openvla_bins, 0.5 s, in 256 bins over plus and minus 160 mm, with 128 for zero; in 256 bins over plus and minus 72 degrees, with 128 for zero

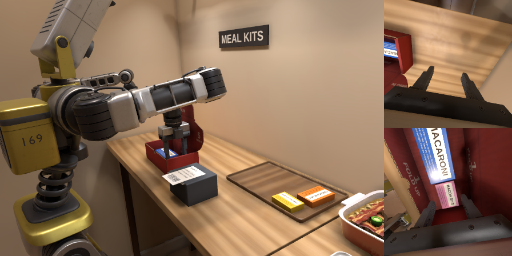R -61 104 1069, 7 96 28, 88 -19 44, 61. L -249 -43 1318, 23 91 35, -46 -21 86, 66. Base. Camera 1311, -7 -96 -28

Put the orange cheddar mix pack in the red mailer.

127 102 62 130 148 133 148 128 128 128 128 128 128 152 128 128 128
